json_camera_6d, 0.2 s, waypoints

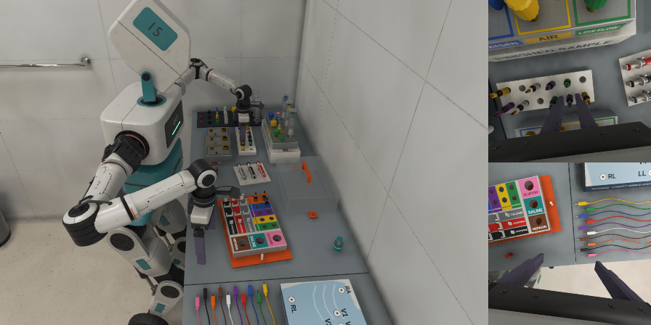R -112 239 1088, -2 82 58, -13 57 -81, 128. L -8 -107 1799, -2 82 58, 10 58 -81, 29. Base. Camera 994, 2 -82 -58
{"right": {"position": [-0.112, 0.239, 1.088], "rotation": [0.991, 0.093, -0.097, -0.133, 0.570, -0.811], "gripper": 0.128}, "left": {"position": [-0.008, -0.107, 1.799], "rotation": [0.995, -0.039, 0.091, 0.097, 0.578, -0.811], "gripper": 0.029}, "base": [0.000, 0.000, 0.000]}

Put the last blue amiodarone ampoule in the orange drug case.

{"right": {"position": [-0.112, 0.239, 1.088], "rotation": [0.991, 0.093, -0.097, -0.134, 0.570, -0.810], "gripper": 0.128}, "left": {"position": [-0.008, -0.108, 1.799], "rotation": [0.994, -0.047, 0.101, 0.110, 0.579, -0.808], "gripper": 0.011}, "base": [0.000, 0.000, -0.001]}
